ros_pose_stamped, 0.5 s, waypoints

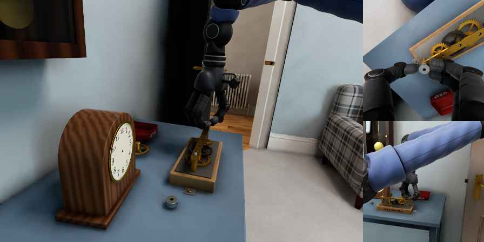R 615 -196 84, 0 0 -100, 43 90 0, 23, tips 0 -23 158, 15 22 160, -15 23 160. Base. Camera 443 401 299, 38 -87 -32, -91 -42 7
pose: {position: {x: 0.6149, y: -0.1958, z: 0.0838}, orientation: {x: 0.221, y: 0.975, z: 0.000, w: 0.001}}
gripper: {position: 0.0232}
thumb: {thumb_x: 0.0000, thumb_y: -0.0234, thumb_z: 0.1583}
index: {index_x: 0.0152, index_y: 0.0221, index_z: 0.1601}
middle: {middle_x: -0.0152, middle_y: 0.0226, middle_z: 0.1601}
base: {forward: 0.0000, left: 0.0000, turn_left: 0.000}

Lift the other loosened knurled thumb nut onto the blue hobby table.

pose: {position: {x: 0.6134, y: -0.1940, z: 0.0834}, orientation: {x: 0.625, y: 0.781, z: 0.001, w: 0.004}}
gripper: {position: 0.0128}
thumb: {thumb_x: 0.0000, thumb_y: -0.0184, thumb_z: 0.1583}
index: {index_x: 0.0152, index_y: 0.0171, index_z: 0.1601}
middle: {middle_x: -0.0152, middle_y: 0.0176, middle_z: 0.1601}
